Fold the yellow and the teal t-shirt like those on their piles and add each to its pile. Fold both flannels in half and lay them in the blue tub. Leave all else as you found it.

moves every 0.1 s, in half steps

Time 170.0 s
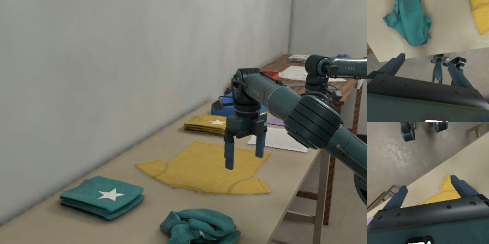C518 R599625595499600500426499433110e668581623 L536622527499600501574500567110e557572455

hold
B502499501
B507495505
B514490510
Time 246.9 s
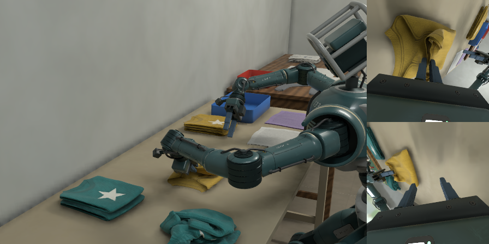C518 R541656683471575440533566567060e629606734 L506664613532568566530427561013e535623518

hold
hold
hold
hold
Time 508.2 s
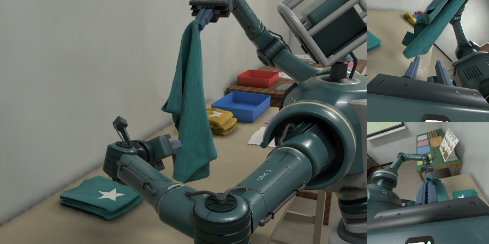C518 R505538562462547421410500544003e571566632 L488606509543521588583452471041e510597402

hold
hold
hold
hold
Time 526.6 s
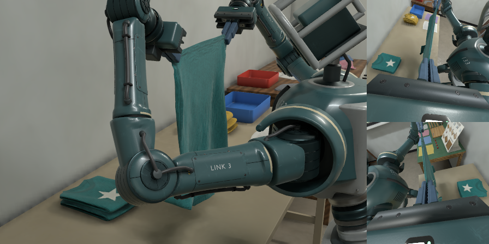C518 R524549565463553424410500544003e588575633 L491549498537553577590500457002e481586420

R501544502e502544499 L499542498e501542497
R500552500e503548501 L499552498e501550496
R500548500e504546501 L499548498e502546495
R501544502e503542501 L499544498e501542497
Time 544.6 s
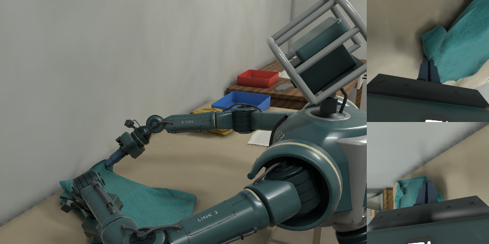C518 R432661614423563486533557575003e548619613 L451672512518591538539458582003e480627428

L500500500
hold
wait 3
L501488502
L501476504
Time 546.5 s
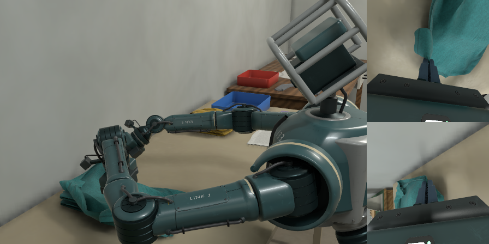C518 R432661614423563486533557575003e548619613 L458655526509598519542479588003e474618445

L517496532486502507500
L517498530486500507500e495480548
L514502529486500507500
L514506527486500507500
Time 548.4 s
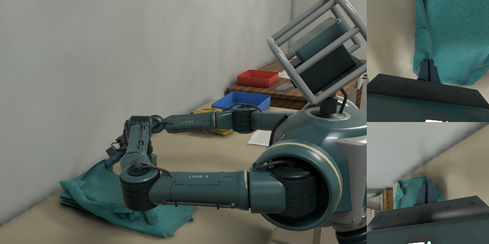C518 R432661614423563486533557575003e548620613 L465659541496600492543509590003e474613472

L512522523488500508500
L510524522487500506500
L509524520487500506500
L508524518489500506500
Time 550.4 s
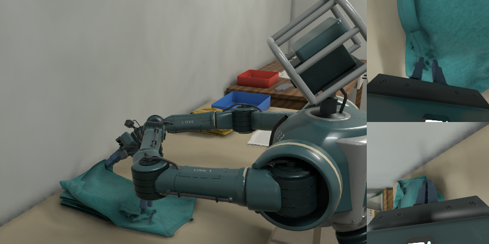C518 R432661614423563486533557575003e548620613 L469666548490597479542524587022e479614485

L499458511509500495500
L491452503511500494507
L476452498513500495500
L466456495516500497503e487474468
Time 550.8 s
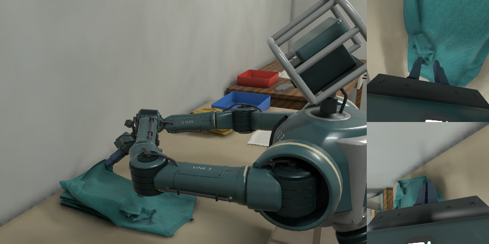C518 R432661614423563486533557575003e548620613 L467656550493599486543515589029e478611483

L452460491516500497500e488476470
L441466489516500497503
L435472489516500499500
L435478490516500499500
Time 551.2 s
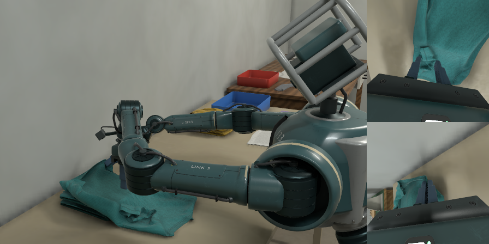C518 R432661614423563486533557575003e548620613 L455649547495600498543504590035e475607476

L439482494518502498500
L441486495521502499504
L443490494523502499500
L446494495521502499500
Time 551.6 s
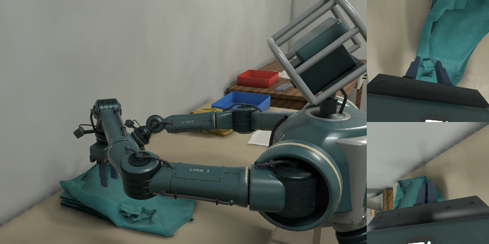C518 R432661614423563486533557575003e548620613 L442645546497599513545490589039e474607472

L448496497519500500500
L455498499516500499500
L475498500
L492500501503500501500
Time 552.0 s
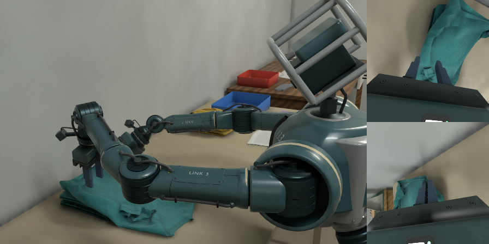C518 R432661614423563486533557575003e548620613 L433645545498597524545479587039e474608470

hold
L499500498
hold
hold
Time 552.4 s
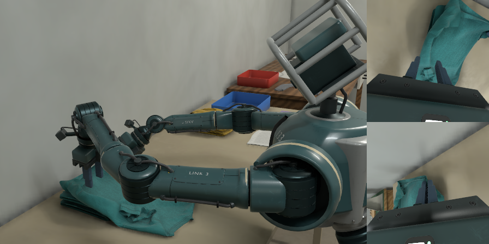C518 R432661614423563486533557575003e548620613 L433645545497597524545480587039e474608470

L494514508501500502503
L486528515499500504504
L482540517500500506500
L484544516501500508500
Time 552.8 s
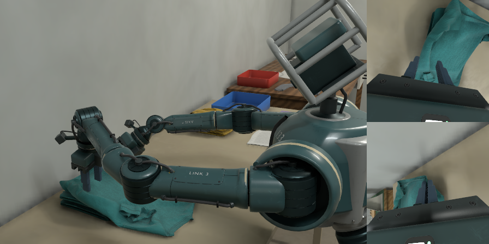C518 R432661614423563486533557575003e548620613 L430650548494597524545481587043e474610473

L487548513500500506500
L491548510500500506500e502516506
L494546506e503518501
L497538503e503514497
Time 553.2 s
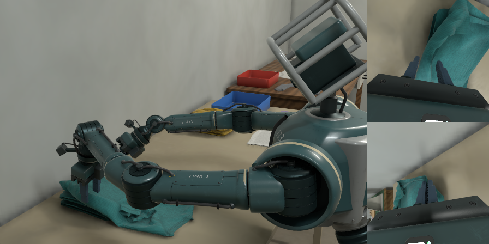C518 R432661614423563486533557575003e548619613 L428660550490596524546483587043e475614474

L499524503501500502500e501510497
hold
hold
L500500500
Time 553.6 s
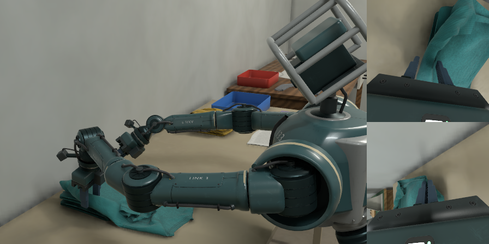C518 R432661614423563486533557575003e548619613 L428663550489596525546483587043e475616474

L500500500500500500493
L501500502
L501498502500500500489
L501498504
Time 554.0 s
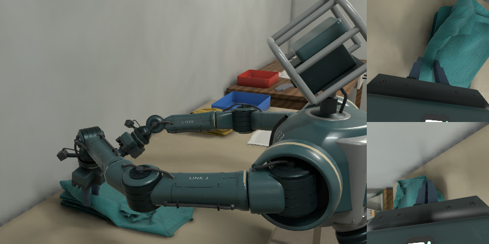C518 R432661614423563486533557575003e548619613 L428663550489596525546483587030e475616474

L501498504500500500492
hold
L501498502500500500493
L501498504
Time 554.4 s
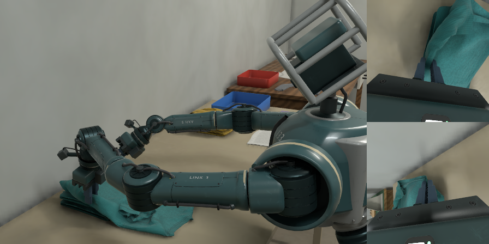C518 R432661614423563486533557575003e548619613 L428662551489596525546483587015e475615475

L503500503500498500494
L503500503
L501500502500500500495
L501498504
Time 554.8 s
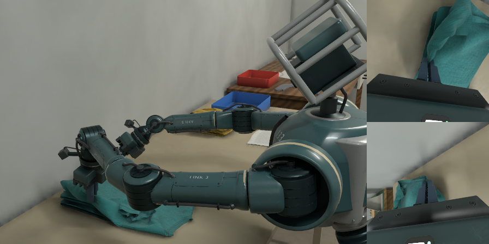C518 R432661614423563486533557575003e548619613 L429662551489596525546483587004e475615475

hold
hold
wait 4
L501492504496498501500
L503486508491498505500
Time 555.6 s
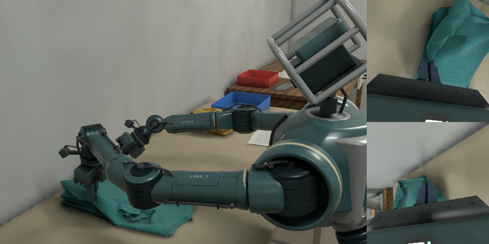C518 R432661614423563486533557575003e548619613 L429661552488597523545485588004e476615476

L506482513487498506500
L506486513486496507500
L506492513484496508500
L507498514482496510500
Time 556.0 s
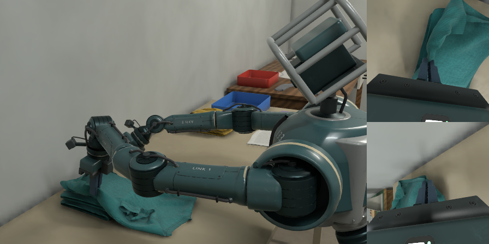C518 R432661614423563486533557575003e548619613 L431659555483598512544497590004e478611483

L508502516482496510500
L508506516484496510500
L507510514484496510500
L506510513486496509500
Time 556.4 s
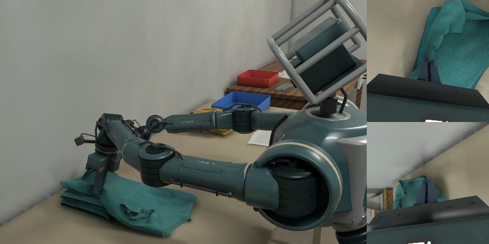C518 R432661614423563486533557575003e548619613 L432660558475597499541511591004e482610492

L505506509
hold
hold
hold
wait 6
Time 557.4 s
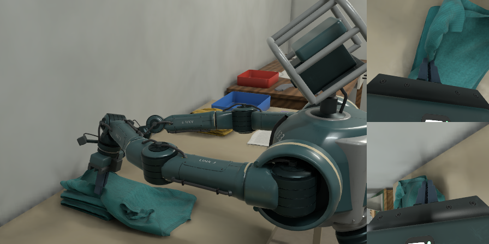C518 R432661614423563486533557575003e548619613 L433660559474597498540513591004e483610495

L498500494
L494500487504502499500
L492502484506502498500
L492504482505502496500
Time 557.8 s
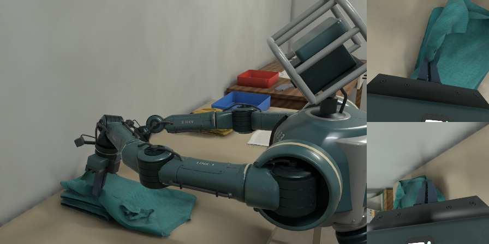C518 R432661614423563486533557575003e548619613 L431660556475597501541510591004e481610491

L493506481
L493508481
L494508483
L495508487
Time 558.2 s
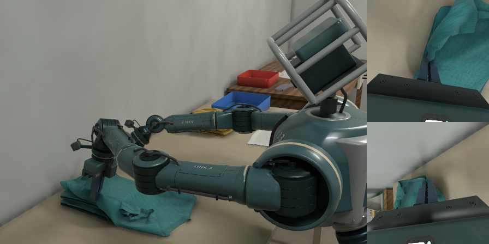C518 R432661614423563486533557575003e548619613 L430662553476597502542509590004e479612486

L497506491
hold
L499504498500500500500
hold
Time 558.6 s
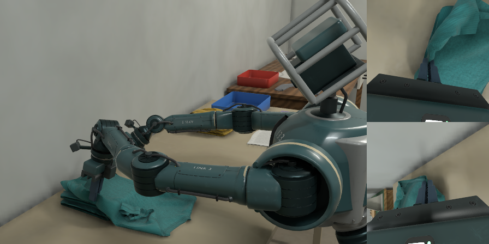C518 R432661614423563486533557575003e548619613 L430662552476597502542508590004e479612485

hold
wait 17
L499504498500500500518
hold
hold
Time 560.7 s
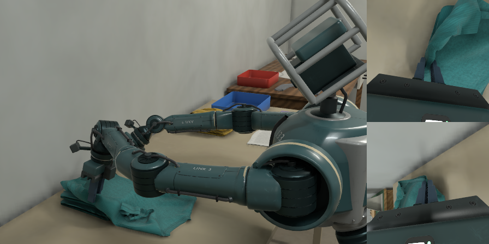C518 R432661614423563486533557575003e548620613 L430663552476597502542508590019e478612484

hold
hold
hold
L501490504
L505474509501500497500
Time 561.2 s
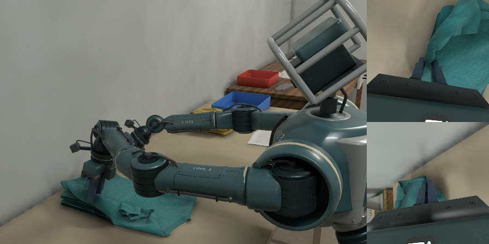C518 R432661614423563486533557575003e548619613 L430662552476597502542508590022e478612485

L508460510502502495504
L506456506504506494500
L506458498504512494505
L506466492502518495500e490480478
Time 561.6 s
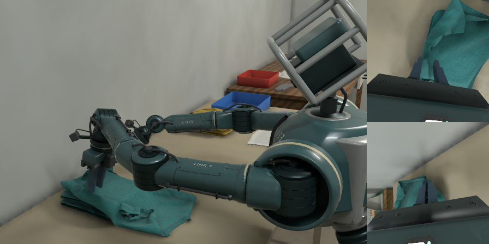C518 R432661614423563486533557575003e548619613 L431653553480598506546504589027e478608485

L510474486502524495500
L511478482504528494500
R497496499502500499500 L514478478504530494503
R496486495510498499500 L517480475504530494500
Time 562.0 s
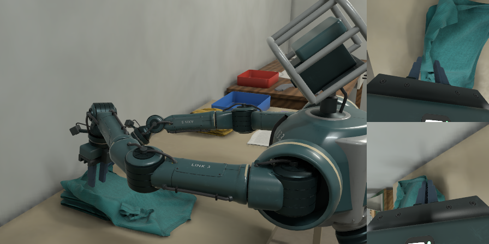C518 R432661614423563486533557575003e548619613 L434648550485598512563500578030e476606477

R495478491516496499500 L520482472504530492500
R492476488519494500500 L521484469504530492500
R490478484519492500500 L521488469504532492503
R492476482521492499500 L522492471504532492500
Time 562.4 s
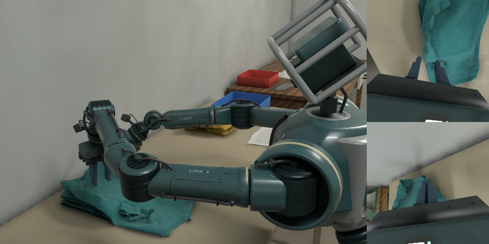C518 R430656612424565491530547583003e546615612 L438644543494598517579494561033e473607468

R490476478523492499500 L522494471504532494500
R490478476524492496500 L521494474506532498500
R488482472526492495500 L519496476506534500500
R487482468526494495500 L520498478507534502500e497502465
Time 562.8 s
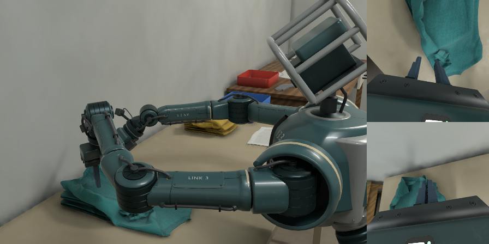C518 R428651606426567498525530592003e543609609 L443643538500598522591491539033e473609460

R487486468526494495500 L520498478507532502503
R489492468526492495500 L520498478508532504500
R490498470528490495500 L520500478508532504500
R488504472527492493500 L518498479508532504500
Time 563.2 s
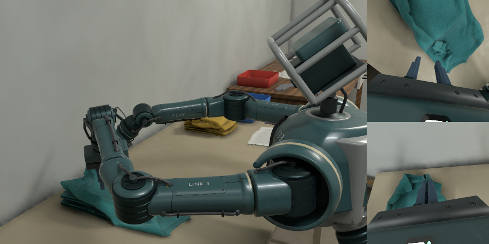C518 R425649599428569507520511597003e539605604 L447643533504596526598492516036e473610452

R488508472527492493500 L518498479507532502500
R490512472525492493500 L519498481507530502500
R491512474525492492500 L519498483508530504500
R492512475525494492500 L519498483508530504500
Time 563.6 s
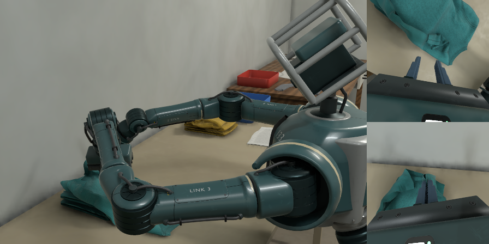C518 R423651594432571516514491599003e534604596 L451642529508595530600494492036e473612445

R492514477525494492500 L519500483505528502500
R492518482525494492500 L518500483505526502500
R494520483520494491500 L516500486505526502500
R494520483520494491500 L516500486507524502500
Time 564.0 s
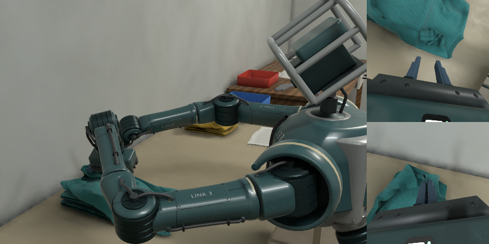C518 R421655589435572525509474596003e530605588 L455642526512594532596497472036e474614441

R495522485518494492500 L516498486507522502500
R495522487516494492500 L514498487505520502500
R497516491513496494500 L512500492503516501500
R498508494
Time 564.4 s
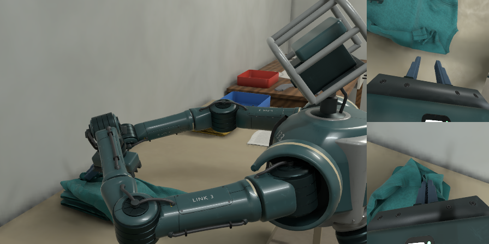C518 R420659586439572532503462593003e527607581 L458642523516593534591500458036e475615438

L501500497500502500500
hold
L500500500
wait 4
R498500501500500500515 L502500499501506502500
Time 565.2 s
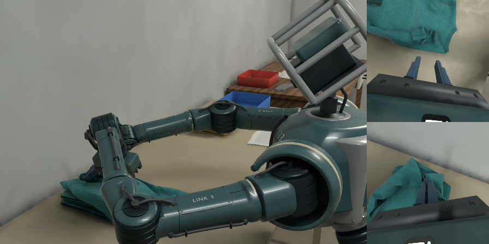C518 R420659586439572532503462592003e527607581 L459642523516593534590500457036e475615438

L506502498503510503500
L508502497503510503500e502496489
L509502497503512503500
L510502499504512505500
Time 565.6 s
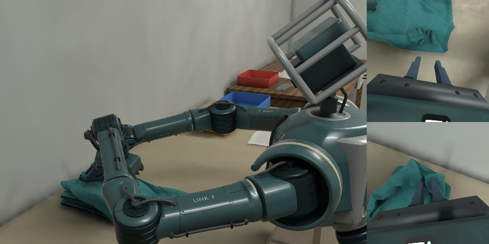C518 R420659586439572532503462592018e527607580 L460643522516592535586504449036e475615436

R502496499502500499503 L509504497504512505500
R506478494504498499500 L507504496504514505500
R511460488505494496503 L509502497504514505500
R513456487504490492500 L510502499504514505500
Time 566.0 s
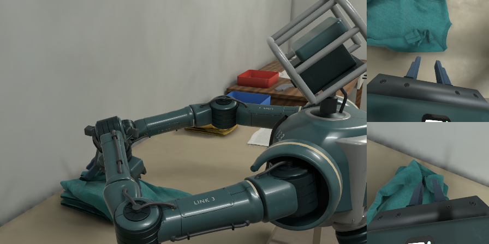C518 R422654584439573532500459591024e527604582 L462643522516592536580509441036e476616435

R517462488505486490500 L510502499504514505500
R518472492507482489500 L509504497504516505500
R519480493509478489500 L509504497504516505500
R522484497508474487500e512472523 L509504497504516505500
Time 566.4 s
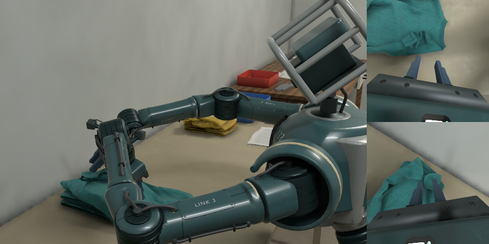C518 R426648582441576527483455588024e529599586 L464644521517592536573513432036e476617433

R523484499509474489503e514478527 L509502497506516504500
R525486500509474489500e517484530 L509502497506516504500
R526488502508472487500e516486528 L509504497504516507500
R527488505508470487500 L510504499504516507500
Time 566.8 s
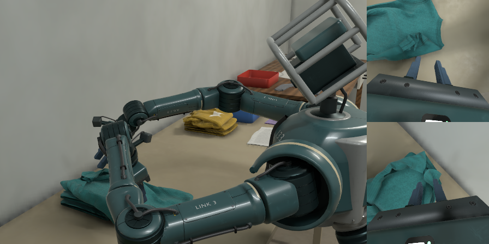C518 R431645583443580521461452579027e533594592 L467645521517591538563519425036e477618431

R530490507510470486500 L510504499504518505500
R532492508510470486500 L510504499504518505500
R532494506510470486503 L509504497506518506500
R532496508510470486500 L509504497506518506500
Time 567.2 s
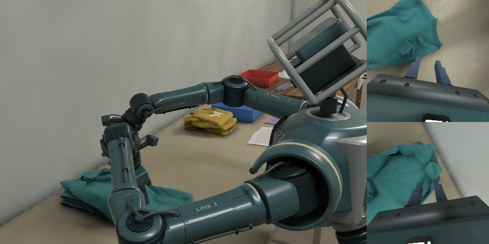C518 R438643584448584515440452564030e537592599 L469646520518590539551525418036e477619430

R534498507510470486500 L508504497504516507500
R536500507508468487500 L508504499504516507500
R537500504509466489500 L510506499504518507500
R537500502507464489500 L508506499504518505500
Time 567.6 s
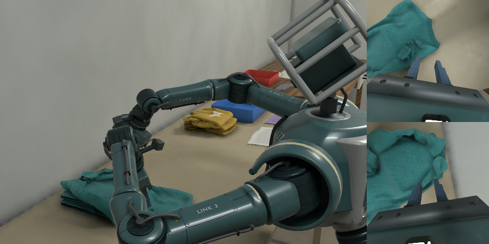C518 R445643585453588508423454544030e541591604 L471647520519590539539530413036e478620429

R535502503506466492500 L506504498504518505500
R524502502502480495500 L504502499503510503500
L502500499503504501500
L500500500
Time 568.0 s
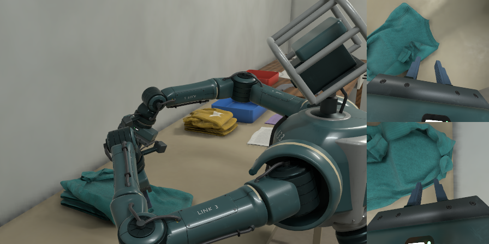C518 R450643586455589504416456533030e545591609 L471647520520590540533532411036e478620429

R498500501500500500500
hold
hold
R517502500501484497503 L504502499501506504500
R537504502504470494500 L506504500504514507500
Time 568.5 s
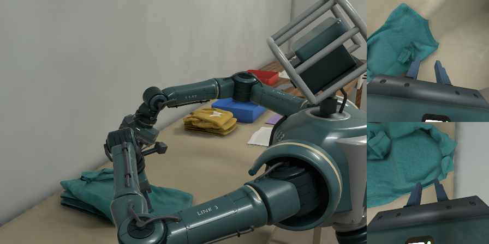C518 R452644586456590501414457526033e546591609 L472647520519590540529534410036e478621428

R546502505506464492500 L508504499504518507500
R544502504506464492500 L506506498504518507500
R544504504504462492500 L506506498505516509500
R546504503504462492500 L506504500505516509500
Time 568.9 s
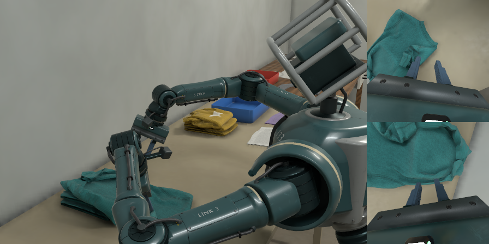C518 R461644587461592494408461500033e552592616 L473649519519589541515538409036e479622427

R546504503506464492500 L508504499504518507500
R543504502506464492503 L506506500504518507500
R540504501506464492500 L506506498504516507500
R540504501504466492500 L506504498504516507500
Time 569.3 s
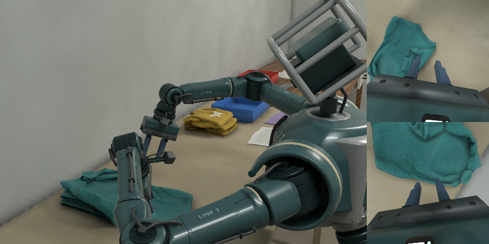C518 R471645587469594488410467473036e557593620 L475650519520589541502541409036e479622427

R538504500504466494500e517498511 L506504500504516507500e501496496
R535506498504466494500e516496509 L506504500504516507500
R533506497503466497500 L504504501504516507500
R533508497501466497500 L504506501504514507500
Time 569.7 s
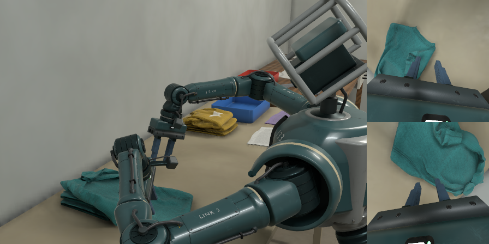C518 R478646587475596484418471450036e561593622 L476651519520589542489544411036e480622426

R531508498502468499500 L504506501504514507500
R528508497502468499503 L504504499504514505500
R526510495502468499500 L504504499504514505500
R527512497500470500500 L504504501504514505500
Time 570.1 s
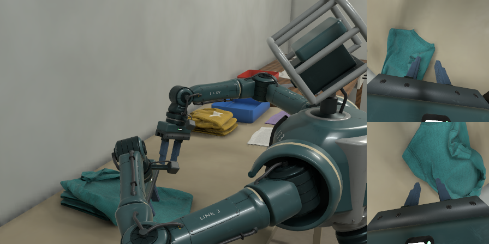C518 R484648586480596480432472432039e564595625 L477652519520588542477546414036e480623425

R524512496500472500500 L504504501502514506500
R524512496500472500500 L504504501502512506500
R521512495502474499500 L502504499504512505500
R522512497502474499500 L502504499504512505500
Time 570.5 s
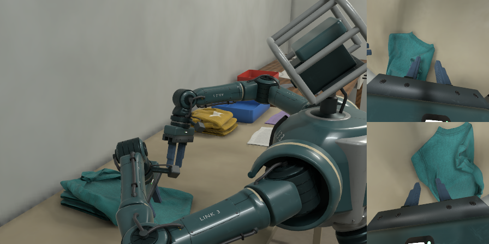C518 R489651585485596477448472419039e567597626 L477652519521588542467547418036e480624425

R520512497502476499500 L502504499504510505500
R516510497500480500500 L503504501504510505500
R509506497500488500500
hold
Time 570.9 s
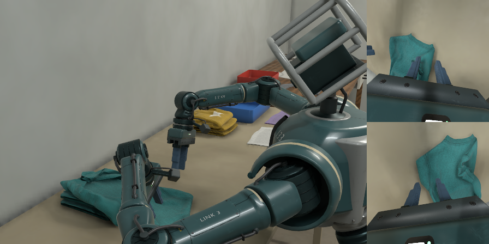C518 R492653584487596476458473413039e568599627 L478653519521588543462547421036e481624425

hold
hold
R499516503496500501500
R498534505492500503500
R498546507491500503500
